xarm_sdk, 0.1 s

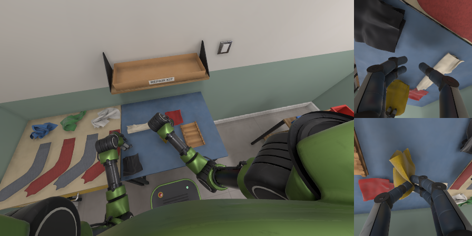R 482 -12 925, 18 23 -96, -29 94 17, 0, tips 0 -8 145, 12 2 146, -12 3 147. L 464 229 891, 8 -24 -97, 94 34 0, 24, tips 0 21 146, 12 -20 146, -12 -20 146. Base. Camera 100 -15 1690, 51 -12 -85, -23 -97 0
right.set_servo_cartesian([482.2, -12.1, 924.5, 170.0, 13.9, -165.0])
right.set_gripper_position(0)
right.move_thumb(0.0, -8.3, 144.9)
right.move_index(11.5, 2.1, 146.2)
right.move_middle(-11.5, 3.2, 147.1)
left.set_servo_cartesian([464.0, 228.9, 891.0, -179.7, 14.6, 109.8])
left.set_gripper_position(160)
left.move_thumb(0.0, 20.8, 145.7)
left.move_index(11.5, -19.8, 146.3)
left.move_middle(-11.5, -20.4, 146.5)
base.move(0.0, 0.0, 0.0)

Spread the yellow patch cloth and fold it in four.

right.set_servo_cartesian([487.2, -13.9, 928.0, 175.0, 16.6, -155.2])
right.set_gripper_position(3)
right.move_thumb(0.0, 19.2, 128.2)
right.move_index(11.5, -19.7, 133.6)
right.move_middle(-11.5, -19.7, 134.1)
left.set_gripper_position(163)
left.move_thumb(0.0, 21.6, 145.9)
left.move_index(11.5, -19.6, 146.3)
left.move_middle(-11.5, -20.3, 146.2)
base.move(0.0, 0.2, 0.0)
